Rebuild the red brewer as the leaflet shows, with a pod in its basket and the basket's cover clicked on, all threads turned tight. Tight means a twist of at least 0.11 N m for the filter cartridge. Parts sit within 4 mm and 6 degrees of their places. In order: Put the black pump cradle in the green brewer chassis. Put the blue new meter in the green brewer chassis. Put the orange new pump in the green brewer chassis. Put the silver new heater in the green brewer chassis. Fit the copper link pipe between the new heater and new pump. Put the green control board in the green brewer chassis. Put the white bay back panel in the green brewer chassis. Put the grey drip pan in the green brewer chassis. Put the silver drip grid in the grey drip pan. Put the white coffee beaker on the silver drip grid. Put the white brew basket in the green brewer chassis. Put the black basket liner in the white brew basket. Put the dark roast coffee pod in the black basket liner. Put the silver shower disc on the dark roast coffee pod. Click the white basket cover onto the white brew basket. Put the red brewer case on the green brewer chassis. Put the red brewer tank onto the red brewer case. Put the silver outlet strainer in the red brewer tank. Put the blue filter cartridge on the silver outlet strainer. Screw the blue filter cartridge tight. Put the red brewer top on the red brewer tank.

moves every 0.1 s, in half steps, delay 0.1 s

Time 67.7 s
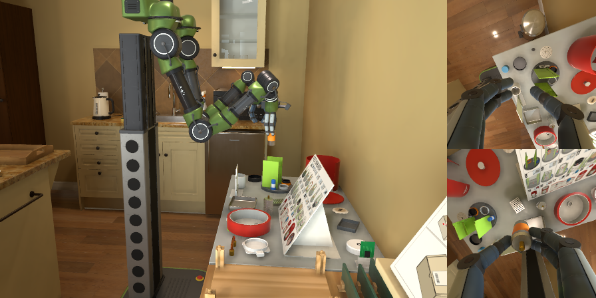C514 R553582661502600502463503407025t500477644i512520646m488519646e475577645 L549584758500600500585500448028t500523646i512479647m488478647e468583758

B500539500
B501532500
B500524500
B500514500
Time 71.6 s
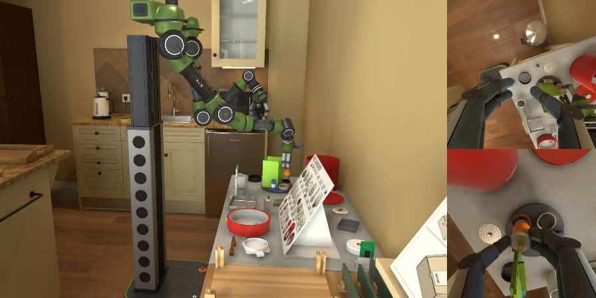C514 R585642724500600500464500407025t500476645i512519646m488518646e498565684 L552584779500600500585500448028t500523646i512479647m488478647e470583779

hold
hold
R497500496502500501500
R498504495504500502500
R499508493505500503500
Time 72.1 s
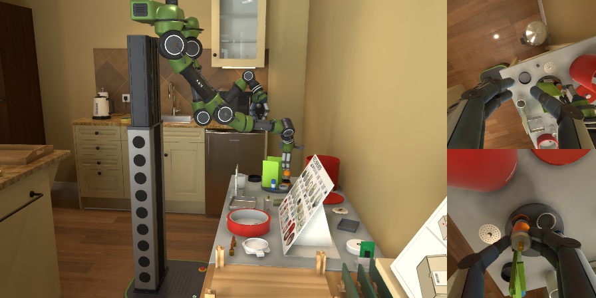C514 R585642723500600500464500407025t500476645i512519646m488518646e498564683 L552584779500600500585500448028t500523646i512479647m488478647e470583779

R499510493
R498514495504500500500
R497518496
R496522498
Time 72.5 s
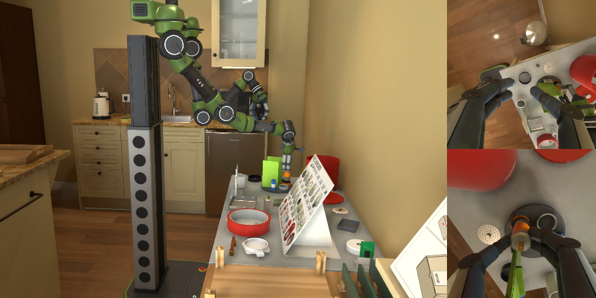C514 R585645723499600503464502407025t500476645i512519646m488518646e499563683 L552584779500600500585500448028t500523646i512479647m488478647e470583779

R495526497
R495530497
R496532496
hold
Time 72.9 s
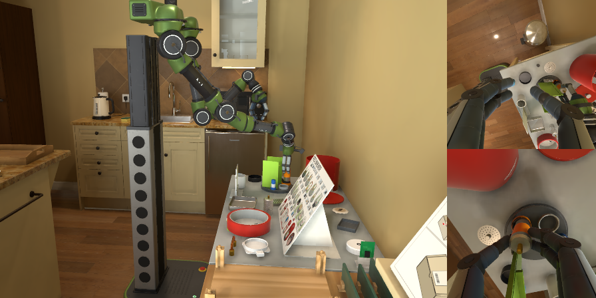C514 R585647723499600503464503407025t500476645i512518645m488518646e501562683 L551584779500600500585500448028t500523646i512479647m488478647e470583779

hold
hold
hold
hold
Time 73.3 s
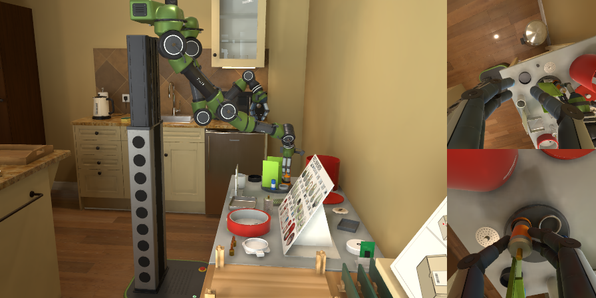C514 R585648723499600503464503407025t500476645i512518645m488518646e501562683 L552584779500600500585500448028t500523646i512479647m488478647e470583779

hold
R496506496
R496498496
R496488496
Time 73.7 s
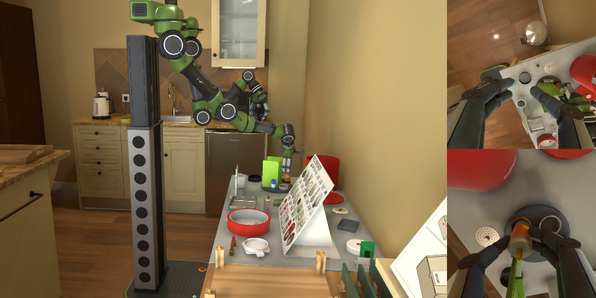C514 R585648723499600503464503407025t500476645i512518645m488518646e501562683 L552584779500600500585500448028t500523646i512479647m488478647e470583779

R495478497
R495474497
R496472500
hold
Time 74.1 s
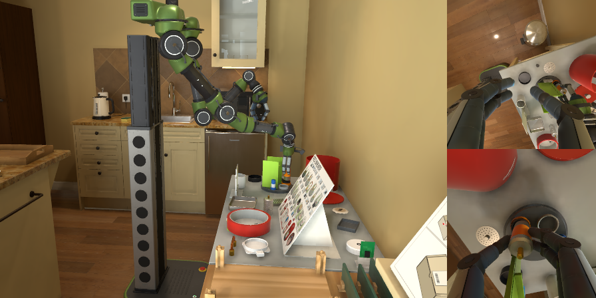C514 R585646722499600503464503407025t500476645i512519646m488518646e499563683 L552584778500600500585500448028t500523646i512479647m488478647e470583779

hold
hold
hold
hold
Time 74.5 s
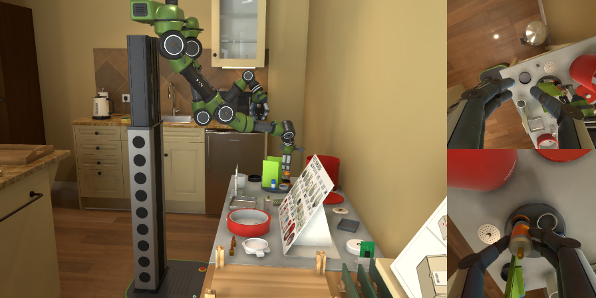C514 R585644723499600503464503407025t500476645i512519646m488518646e499564683 L552584779500600500585500448028t500523646i512479647m488478647e470583779

hold
hold
R496500498501500503500
R498506499
R501510498503502504500
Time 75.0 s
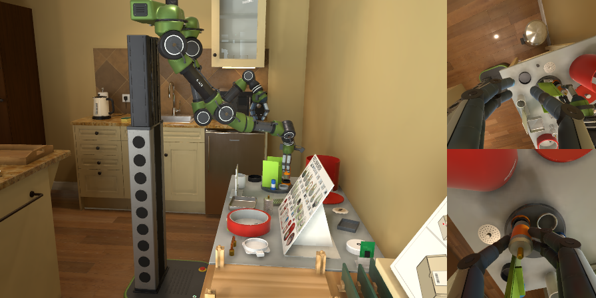C514 R585644723499600503464503407025t500476645i512519646m488518646e499564683 L552584779500600500585500448028t500523646i512479647m488478647e470583779

R501514498503502504500
R499516497
R496520498502500501500
R496524498
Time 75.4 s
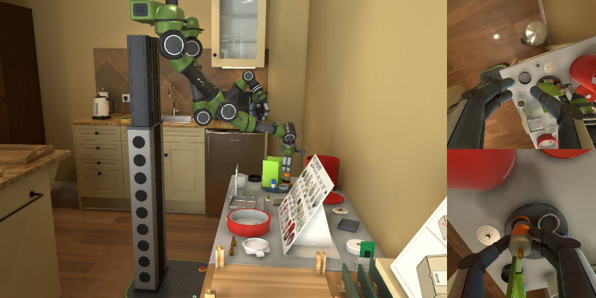C514 R585647722496600504463503407025t500476645i512519646m488518646e502561683 L552584779500600500585500448028t500523646i512479647m488478647e470583779

R498526499t500515495i500489497
R496530498
R496530496
R496524494
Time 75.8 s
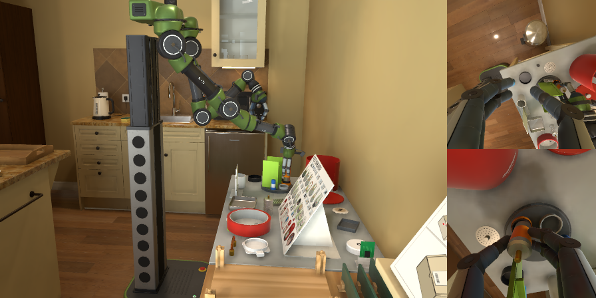C514 R585649723497600505463504407025t500476645i512518645m488518646e505558684 L551584779500600500585500448028t500523646i512479647m488478647e470583779

hold
hold
hold
R496502494
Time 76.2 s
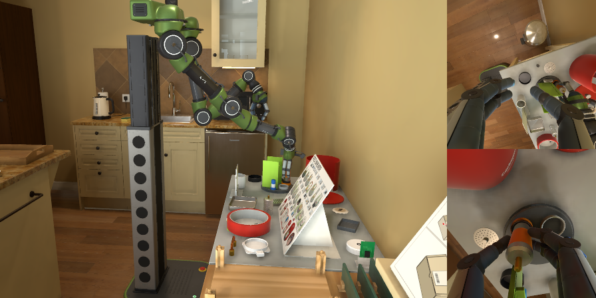C514 R585651723496600505463503407025t500476645i512518645m488518646e506558684 L552584779500600500585500448028t500523646i512479647m488478647e470583779

R496494494
R496484494
R496474496
R496468498
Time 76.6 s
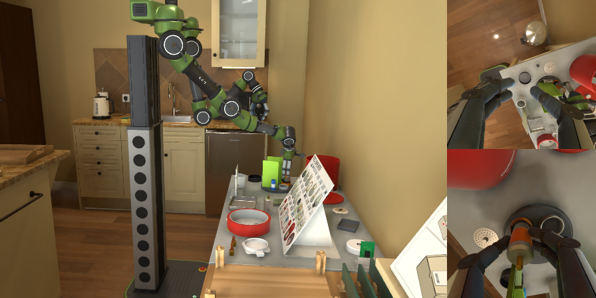C514 R585651723496600505464503407025t500477645i512519646m488519646e505559684 L552584779500600500585500448028t500523646i512479647m488478647e470583779

R496470500
R494480499
hold
hold
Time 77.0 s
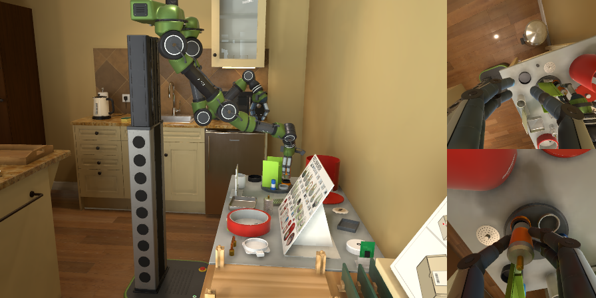C514 R585647722496600505464503407025t500477645i512519646m488519646e502562683 L552584778500600500585500448028t500523646i512479647m488478647e470583779

hold
hold
hold
hold
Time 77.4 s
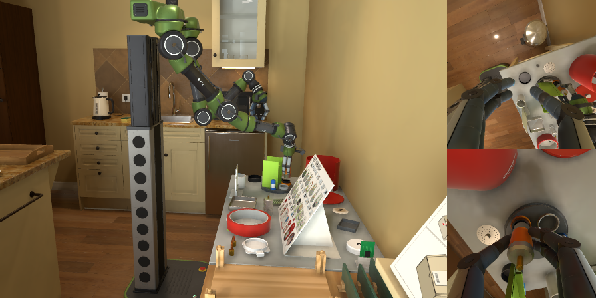C514 R585646722496600505464503407025t500477645i512519646m488519646e501562683 L552584779500600500585500448028t500523646i512479647m488478647e470583779

hold
hold
R498496499
Re504502500 L498504499
R498494499e498516499 L496514498e503514499
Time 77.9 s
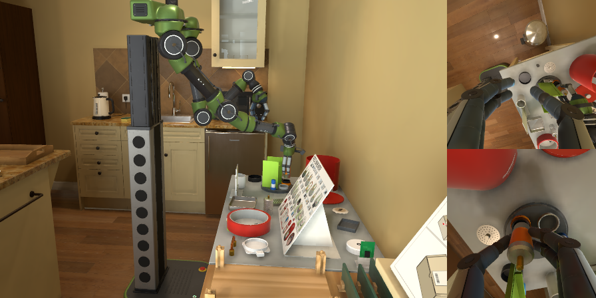C514 R585646723496600505464503407025t500477645i512519646m488519646e501562683 L552584779500600500585500448028t500523646i512479647m488478647e470583779

Re495532497 L496526498e502526501
R496496498e490546497 L496534498e504536500
Re490550497 L496538498e504540500
Re495546497 L498536499e504540500
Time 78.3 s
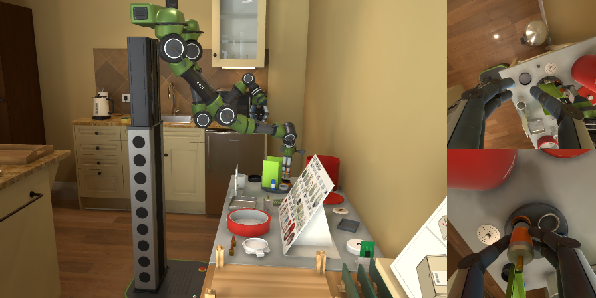C514 R585646723496600505464503407025t500477645i512519646m488519646e500566682 L552589779500600500585500448028t500523646i512479647m488478647e470586779

R498498499e496538498 L498530499e504534500
Re500524500 L498522499e504524500
hold
hold
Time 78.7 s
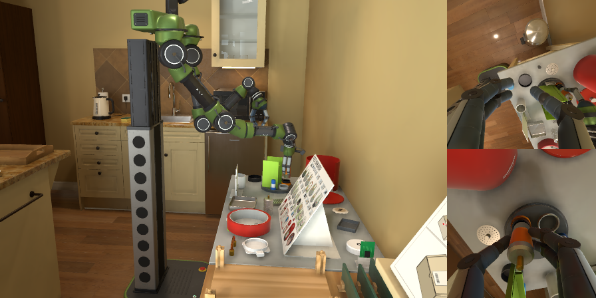C514 R585646723496600505464503407025t500477645i512519646m488519646e498574682 L552594779500600500585500448028t500523646i512479647m488478647e470593779

hold
R497502501501500503500
R496508503504500506500
R496512503505500507500
R496516503505500507500
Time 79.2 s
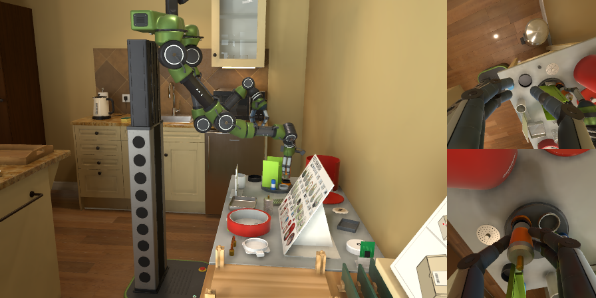C514 R585647723494600506464503407025t500477645i512519646m488519646e500573682 L552594779500600500585500448028t500523646i512479647m488478647e470593779

R496518503
R496520500
R496524500
R496524498
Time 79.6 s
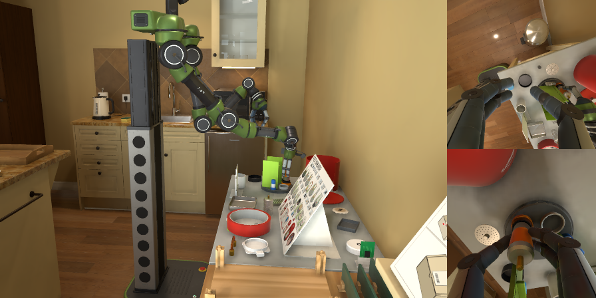C514 R585651724491599508463504407025t500477645i512519646m488519646e502571682 L552594779500600500585500448028t500523646i512479647m488478647e470593779

R498520499
R498516499
R498508499
hold
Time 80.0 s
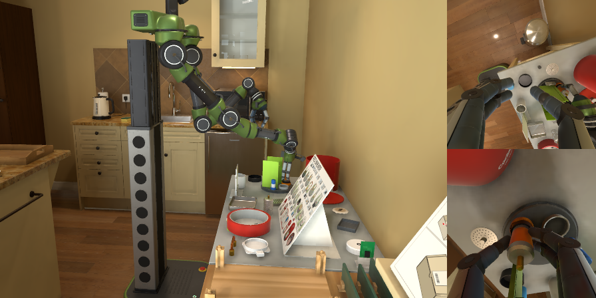C514 R585655724491599508463504407025t500477645i512519646m488519646e504569683 L552594779500600500585500448028t500523646i512479647m488478647e470593779

hold
Ri500489497m500488496
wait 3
Rt500508498i500495498m500494498
R496496498t500501500i500499500m500499500
R496494498t500498500i500502500m500502500
R496492498t500497500i500503500m500503500
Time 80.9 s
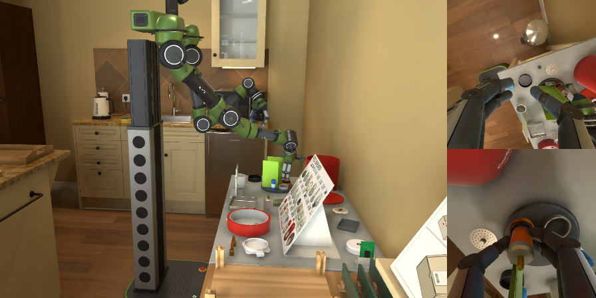C514 R585655724492599508463504407027t500476645i512520647m488520647e504569683 L552594779500600500585500448028t500523646i512479647m488478647e470593779

R496484498t500497500i500504500m500504500
R496472498t500494500i500508500m500508500
R496450498t500496500
R496428498t500498500
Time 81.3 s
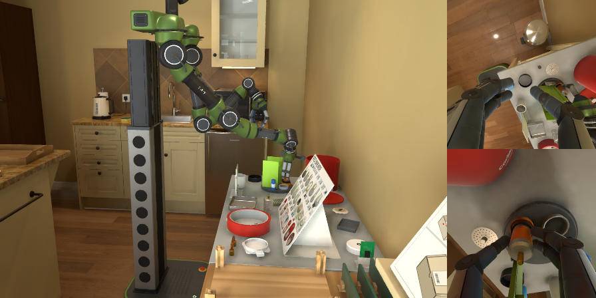C514 R585653724492599508463504407035t500472645i512524647m488524647e503570683 L552594779500600500585500448028t500523646i512479647m488478647e470593779

R496406498
R496392496
R492382480
R482378460
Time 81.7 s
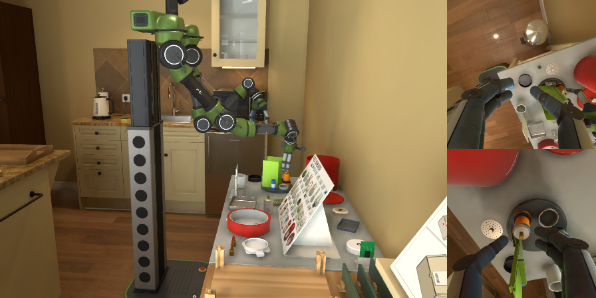C514 R585639724492599508463504407042t500470645i512529647m488529647e499574682 L552594779500600500585500448028t500523646i512479647m488478647e470593779

R471394429498498499500
R459416403496496498500
R451450383496496498500
R446476372496496498500
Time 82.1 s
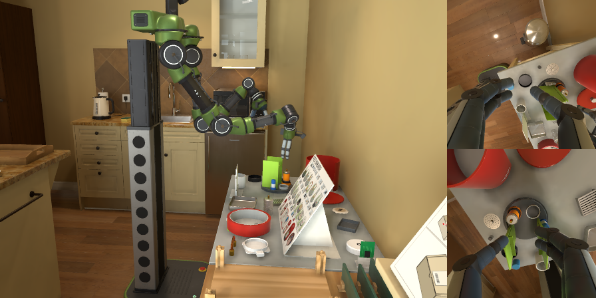C514 R580620712493600507464504407042t500470645i512529647m488529647e492579675 L552594779500600500585500448028t500523646i512479647m488478647e470593779

R443492368496496498500
R444498366496496498500
R446500367496496498500
R446500367496496498500 L498498499
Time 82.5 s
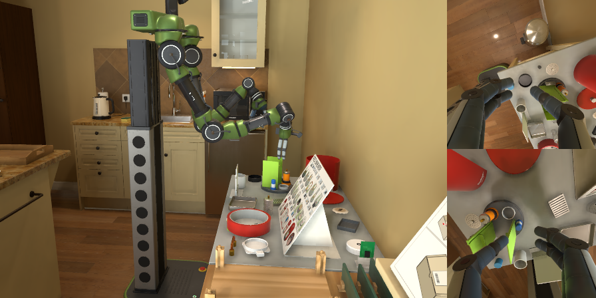C514 R572618693495600505466503406042t500470645i512529647m488529647e485584669 L552594778500600500585500448028t500523646i512479647m488478647e470593779

R446500367496496498500
R445502369495496497500
R445506369495496497500
R445512369495496497500
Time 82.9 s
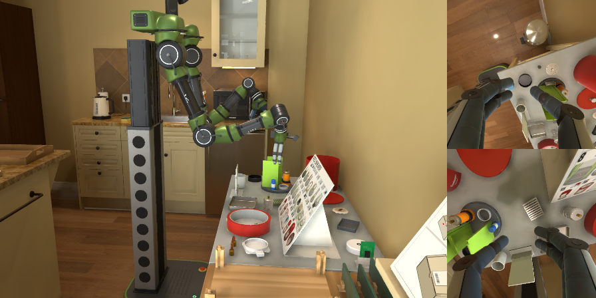C514 R564618671497600504468502405042t500470645i512529647m488529647e478587663 L552594778500600500585500448028t500523646i512479647m488478647e470593779

R447532374496496498500
R451554381496496498500
R454576392496496498500
R459586400496496498500
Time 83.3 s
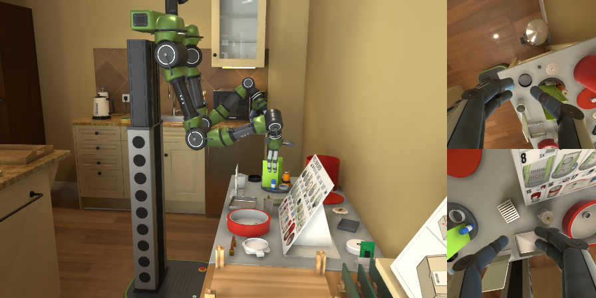C514 R555623650498600502470501405042t500470645i512529647m488529647e471589658 L552594778500600500585500448028t500523646i512479647m488478647e470593779

R465580419
R474562440497498496500
R484536465
hold
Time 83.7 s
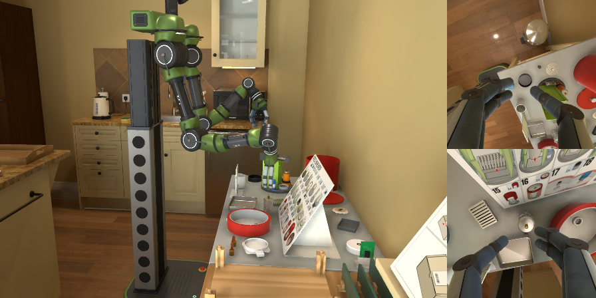C514 R549636635499600501472500404042t500470645i512529647m488529647e467590655 L552594778500600500585500448028t500523646i512479647m488478647e470593779

hold
R497500501
hold
hold
hold
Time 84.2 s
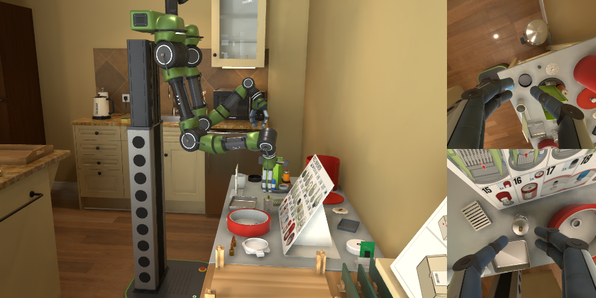C514 R549638633500600500472500404042t500470645i512529647m488529647e467590655 L552594778500600500585500448028t500523646i512479647m488478647e470593779

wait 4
R499510502t500494500i500506500m500506500
R499524502
R499540502t500494500
R499550502499502502500i500503500
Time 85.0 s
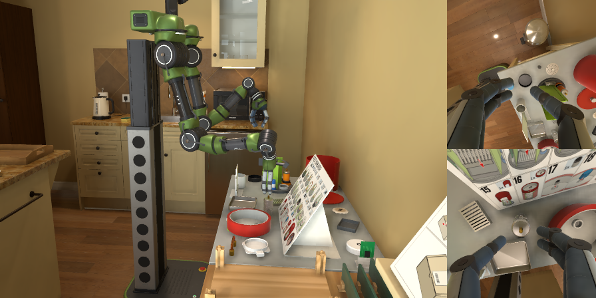C514 R549642633500600500472500404052t500465645i512534647m488534647e467590655 L552594778500600500585500448028t500523646i512479647m488478647e470593779

R499554502
R499552502500500500500
R497544501
R497534501
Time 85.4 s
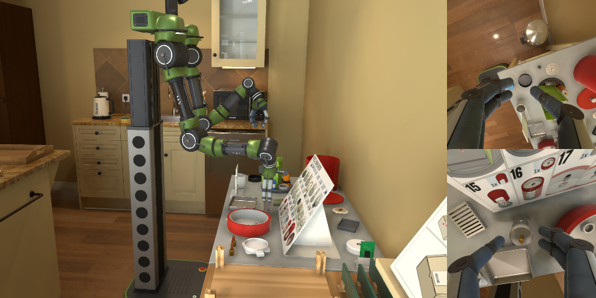C514 R549650633499600500472500404055t500463645i512535647m488535647e467590655 L552594778500600500585500448028t500523646i512479647m488478647e470593779

hold
R497508501
hold
hold
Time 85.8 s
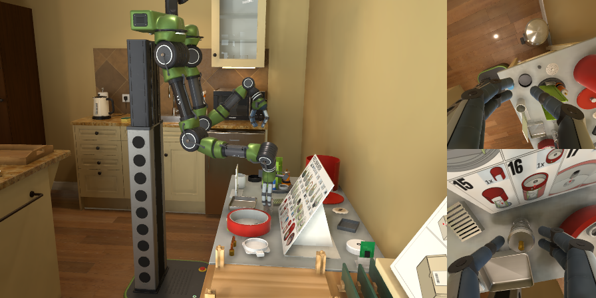C514 R549653633500600500472500404055t500463645i512535647m488535647e467590655 L552594778500600500585500448028t500523646i512479647m488478647e470593779

hold
Rt500504500i500496500m500496500
Rt500505500i500495500m500495500
Rt500505500i500495500m500495500
Rt500505500i500495500m500495500
Rt500505500i500495500m500495500
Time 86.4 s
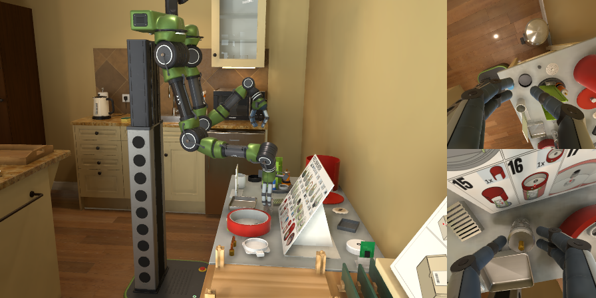C514 R549653633500600500472500404047t500467645i512531647m488531647e467590655 L552594778500600500585500448028t500523646i512479647m488478647e470593779

Rt500505500i500495500m500495500
Rt500505500i500495500m500495500
Rt500499500i500495500m500495500
Rt500499500i500499500m500495500
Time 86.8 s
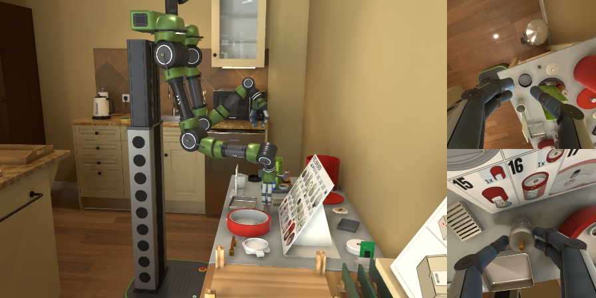C514 R549653633500600500472500404037t500472646i512526647m488525647e467590655 L552594778500600500585500448028t500523646i512479647m488478647e470593779

Rt500505499i500497499m500497499
Rt500513497i500494498m500494498
Rt500518495i500489497m500490497
Rt500517494i500488496m500488496
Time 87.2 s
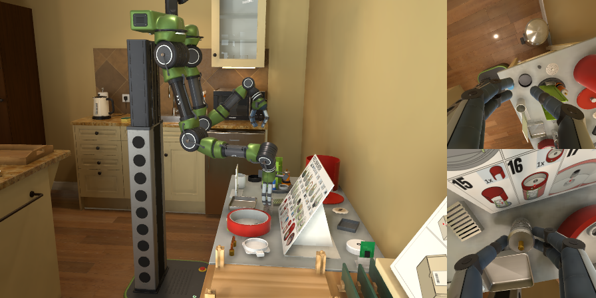C514 R549653633500600500472500404035t500473645i512525647m488524647e467590655 L552594778500600500585500448028t500523646i512479647m488478647e470593779

R500490500t500517495i500486496m500487496
R500476500t500516495
R503448504
R508422511
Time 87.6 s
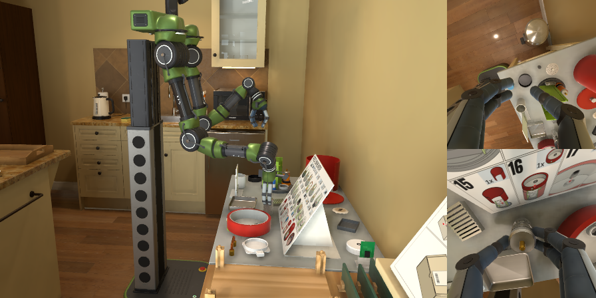C514 R549652633500600500472500404033t500475645i512525646m488524647e467590655 L552594778500600500585500448028t500523646i512479647m488478647e470593779

R525402526500498500500
R543398544500494500500
R565410562500492500500
R579432578500490500500
